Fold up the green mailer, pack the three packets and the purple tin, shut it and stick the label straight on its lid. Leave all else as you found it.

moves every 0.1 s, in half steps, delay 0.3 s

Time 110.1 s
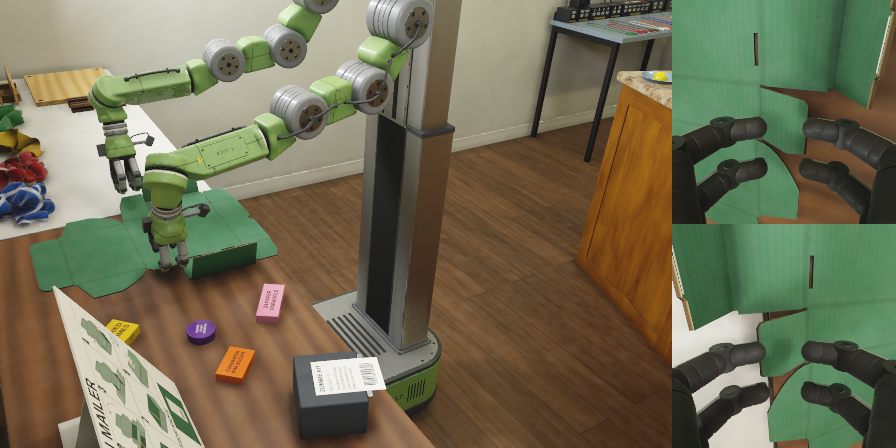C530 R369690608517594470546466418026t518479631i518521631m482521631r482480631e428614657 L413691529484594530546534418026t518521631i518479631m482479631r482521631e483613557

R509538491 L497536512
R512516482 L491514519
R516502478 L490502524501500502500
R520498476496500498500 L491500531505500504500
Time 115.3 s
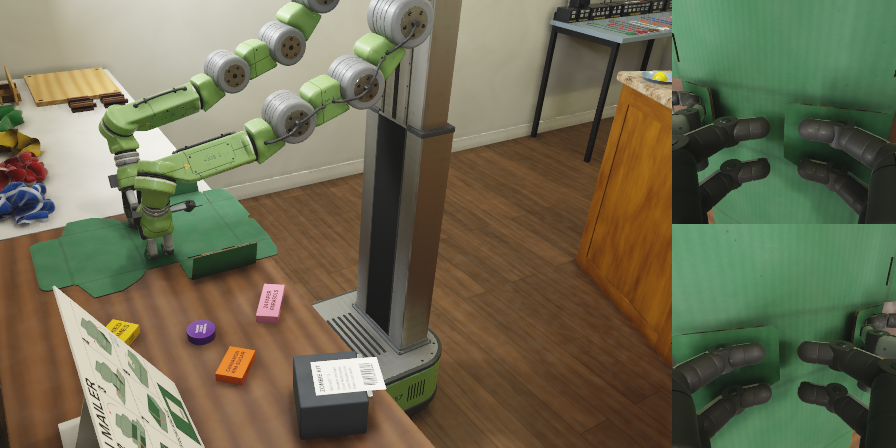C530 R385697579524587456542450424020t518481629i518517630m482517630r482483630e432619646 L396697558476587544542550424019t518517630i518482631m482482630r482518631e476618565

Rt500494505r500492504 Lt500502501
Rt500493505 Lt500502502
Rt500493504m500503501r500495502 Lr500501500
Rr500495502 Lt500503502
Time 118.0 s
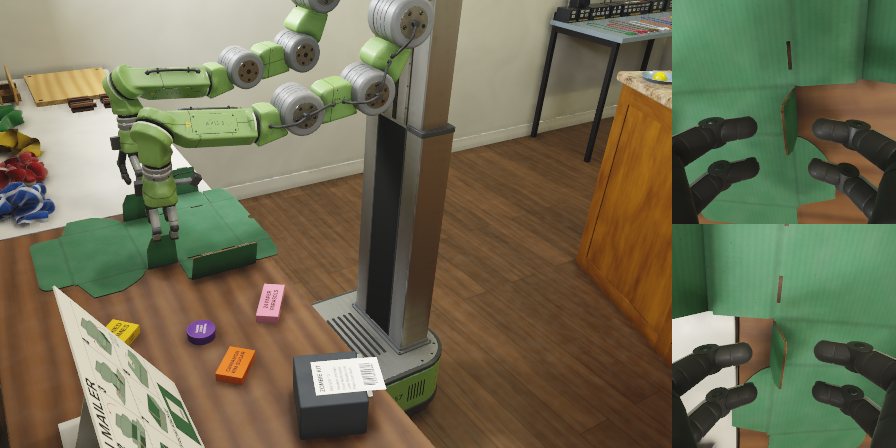C530 R382679599507599486565485425045t518469630i518530631m482531631r482469631e442618651 L407678545493599513531515406040t518528631i518472631m482472630r482528631e481616570

R532498517503464508500 L501492519496536501500i500493510r500507510
R532498514503464510500 L502494520496536501500t500504506i500495506m500495506r500505506
R531500515503464510500 L500494520497536502500t500503502r500503502
R531502515503464508500 L500496520496536501500t500502500
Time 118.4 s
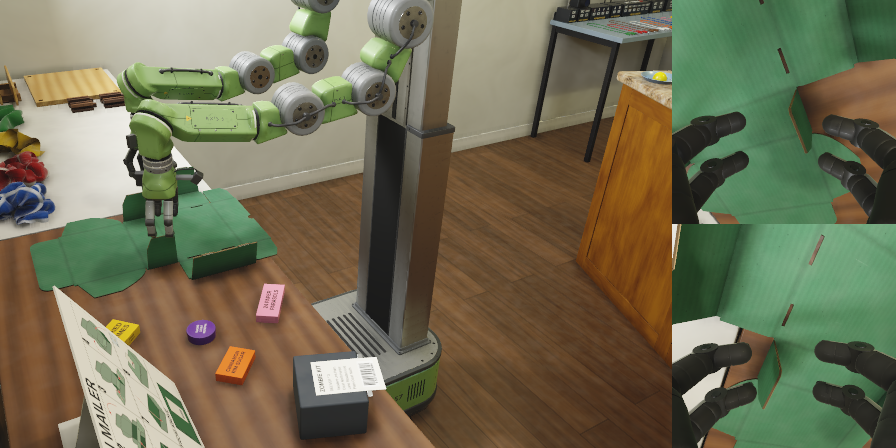C530 R388679603505599489584490446046t518469630i518531631m482531631r482469631e449622655 L407677548495599511504512401065t518541644i518460643m482460643r482540643e481617573

R529500513503464508500 L497496520496536501500t500501500
R529502513504464509500 L497496520496536501500
R531500512504464509500 L500496520496536501500
R532500514503464508500 L500496520496536501500
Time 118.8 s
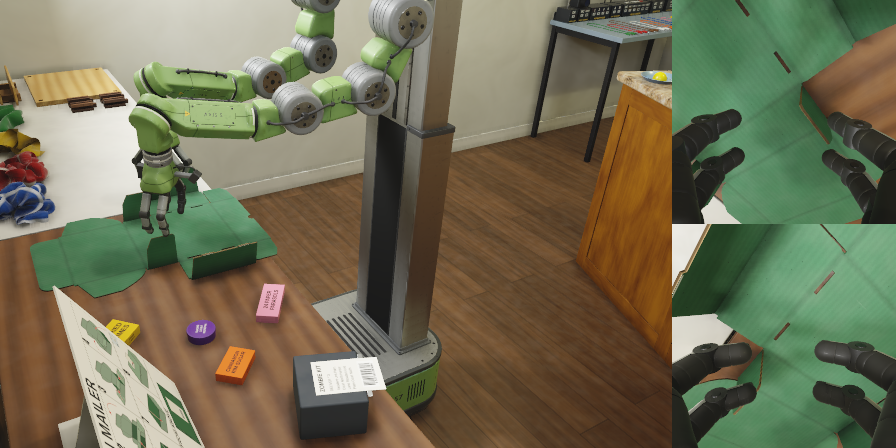C530 R395679606500600492596498471046t518469630i518531631m482531631r482469631e456627658 L407676552497600509476508403071t518543645i518457645m482457645r482543645e480617575

R531500515501464509500 L500496520496534501500
R529502513503464510500 L500496520496534501500
R531502512504464509500 L500496520496536501500
R531502515503464508500 L498496518496536501500
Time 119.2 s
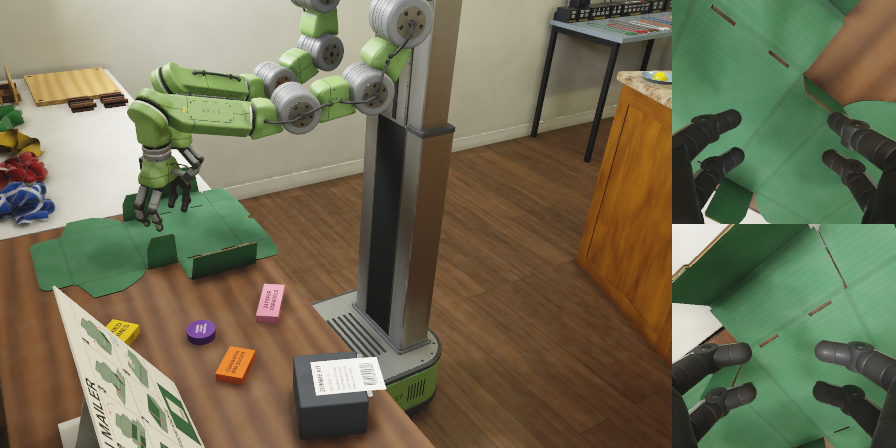C530 R400679609495600493600504495046t518469630i518531631m482531631r482469631e461630661 L406675556499600507454506411070t518543645i518457645m482457645r482543645e480618577

R531500515501464509500 L497498517496536501500
R531502512503464510500 L499500516497536500500
R531502509504464509500 L501500514496536501500
R537504510504466509500 L501506514496534501500
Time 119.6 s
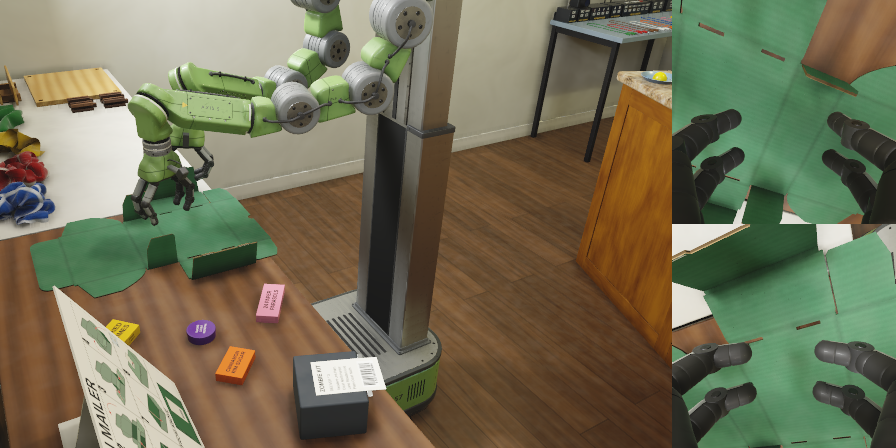C530 R407679612489599493596513526046t518469630i518531631m482531631r482469631e470634667 L405675560500600503429502429070t518543645i518457645m482457645r482543645e479619580

R562508514498478511500 L500528517497526500500
R589514517493492515500 L499552516498516501500
R604518518490500517500 L503574510498508501500
R605522513490502517500 L504586505
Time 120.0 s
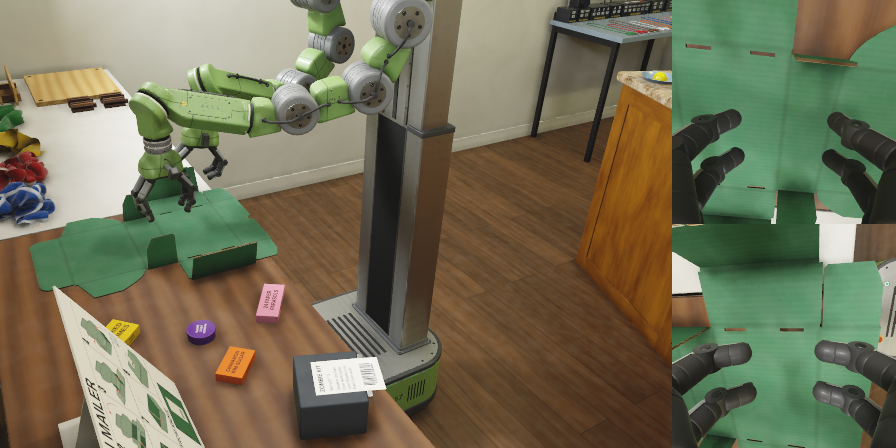C530 R416681614483598491586520547046t518469630i518531631m482531631r482469631e479638674 L405678563501600501414501448070t518543645i518457645m482457645r482543645e479621582

R585540498488500521500 L501580502
R560558484486500525500 L500566500
R532568477486500522500 L502548499
R514570475488498518500 L503530500
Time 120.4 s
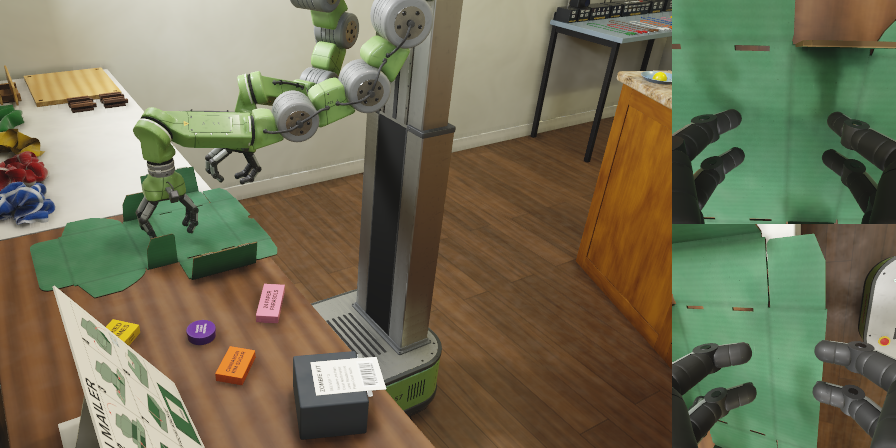C530 R436686616468593483582536545046t518469630i518531631m482531631r482469631e493641693 L405695565501600500412501452070t518543645i518457645m482457645r482543645e479626583

R502564482493500510500 L507530503
R488552487 Li500502501
R469530481 Li500503501m500502501r500502501
R455510476
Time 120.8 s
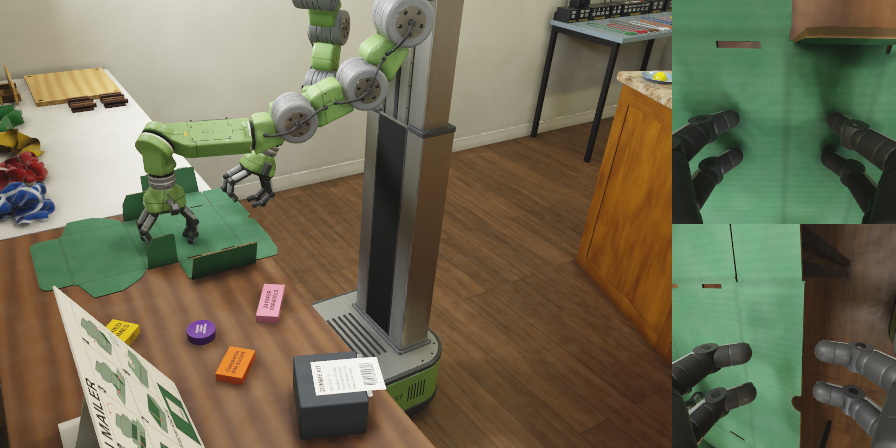C530 R441699612456587477576549543046t518469630i518531631m482531631r482469631e493644699 L404698564500600500412500452071t518543645i518455645m482456645r482542644e478626583

R464496481e494514475 Le507508503
R481490491 L508530501i500504501r500503502
R492486496500500497500 Lm500503501
R496480498504500495500 Lt500501500m500503502
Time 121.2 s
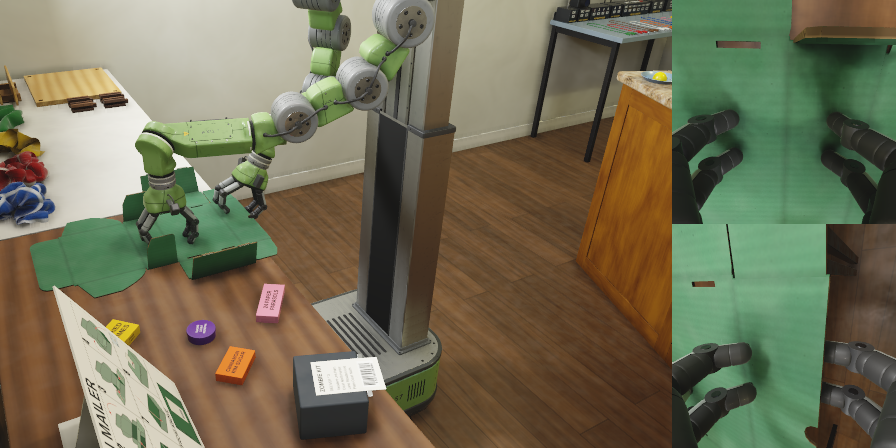C530 R434703608456587476576550542046t518469630i518531631m482531631r482469631e492647693 L404698564500600500412500452071t518542645i518455645m482456645r482541644e478626583

R498476497504498492500 Li500505502r500504502
R495472496504498492500 Lm500504502
R490466493505500489500i500499499
R483462490508502487500 Li500506501r500505501
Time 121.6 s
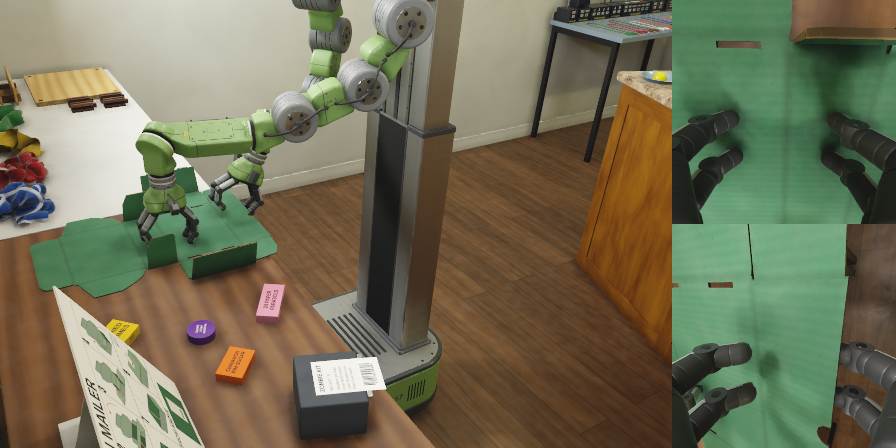C530 R433700608459588477577547543046t518469630i518532631m482532631r482469631e491647691 L404698564500600500412500452072t518543645i518455645m482456645r482542645e478626583

R477462485509502486500m500497498 Lr500505501
R470464482508500487500i500496498 Lm500504501
R465470479507500485500 Lr500505501
R460476475508500484500i500495497m500495498 Li500506501
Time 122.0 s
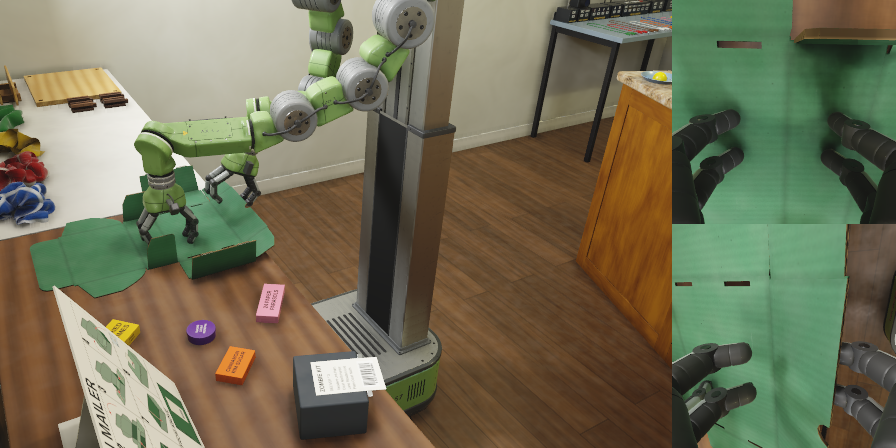C530 R431693606466592482581538545049t518469630i518534632m482534632r482469631e488645684 L404698564501600501412501452071t518543645i518456645m482457645r482542646e477625582

R456482473508500487500m500495498
R453488472504500492500i500495498m500494498
R453496472502500496500i500494498
R454504474 Lr500505501
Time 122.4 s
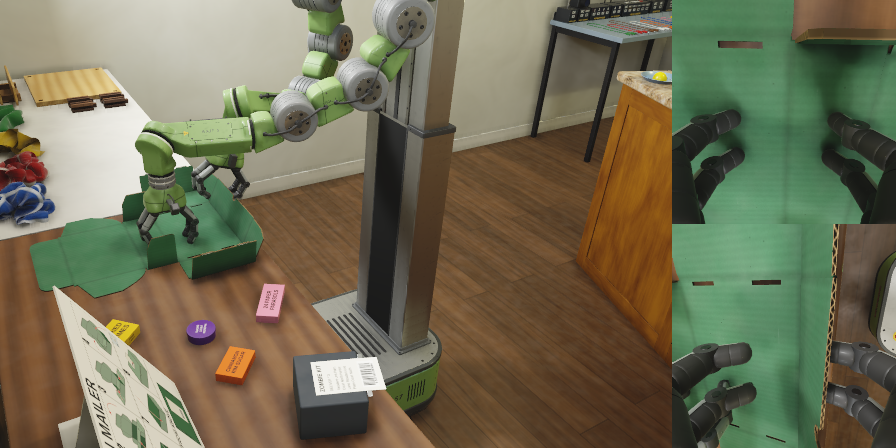C530 R425689603475596486584529547048t518469630i518533631m482533631r482469631e483643676 L404698564500600501412501452071t518543645i518457645m482457645r482543645e477625582

R461512476m500494499 L506532501
R467516482i500495499m500495499
R472518485
R479516488m500496499
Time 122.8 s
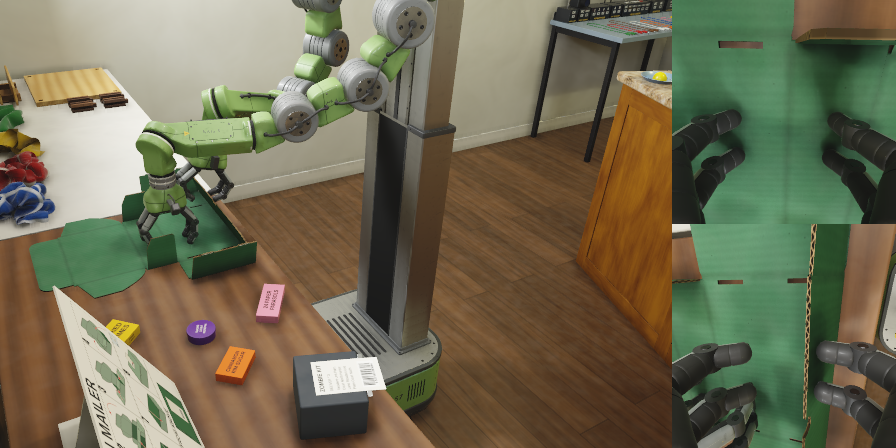C530 R415689597477597487584526547046t518469630i518531630m482531630r482469631e474641666 L404698564500600500413500451071t518543645i518457645m482457645r482543645e478625583

R487512492i500498500
Rm500497500
Ri500498501
Ri500499501m500498500 Lm500502501
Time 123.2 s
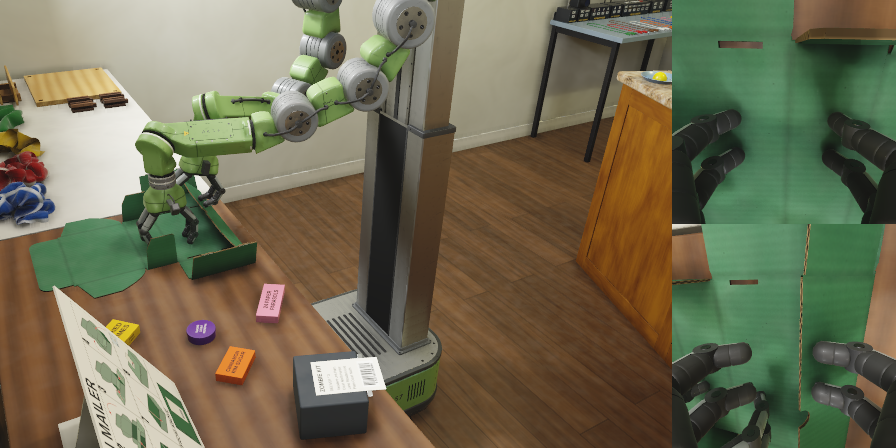C530 R412691595477597487584526547044t518469630i518529629m482530630r482469631e472641663 L404698564500600500413500451071t518543645i518457645m482457645r482543645e477625582

hold
Rm500498500
Ri500499501
Rm500498501
Lr500505501
R496508498i500499501m500499501
Ri500500501
Li500506500m500502500
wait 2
Li500506501
Lm500501501
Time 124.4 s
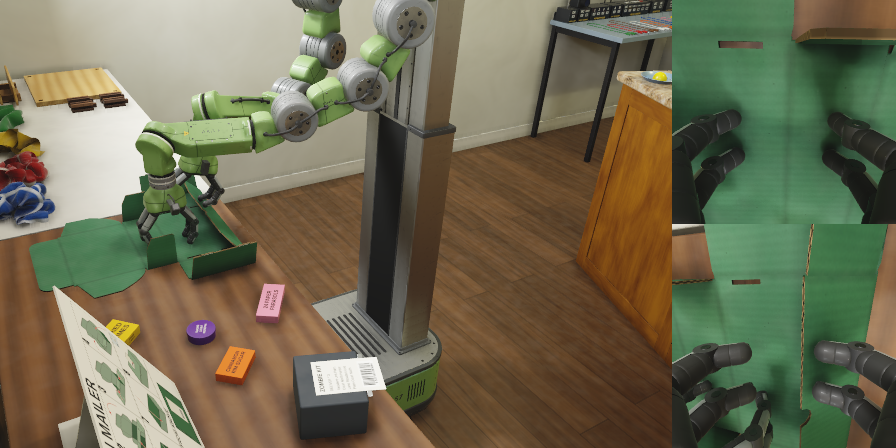C530 R411690595477597487584526547045t518469630i518530630m482530630r482469631e472641663 L404698564500600500413500451071t518543645i518457645m482457645r482543645e478626583

Ri500501501
Rm500500501
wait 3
Li500507501
hold
hold
R509496506
R523482515
R541484527i500501501m500501500
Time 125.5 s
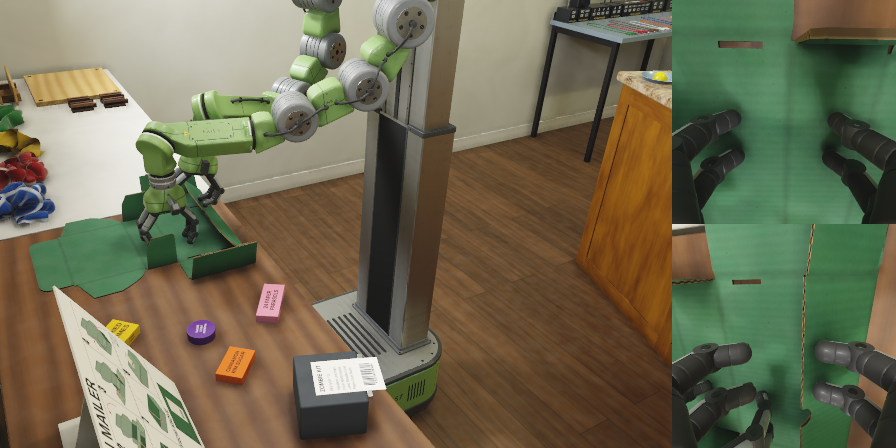C530 R411690595477597487584526547046t518469630i518531630m482531631r482469631e472641663 L404698564500600500413500451071t518543645i518457645m482457645r482543645e478626583

R555486535t500503500i500497500m500499500r500503500 Lm500502501r500506502
R559472544502500499500t500504500i500497499m500496499r500504499 Li500508501
R559456554502502496500t500505499i500494498m500492498r500506498 L508528501
R547468572505510486500t500505498i500494497m500492497r500507497 L507506503
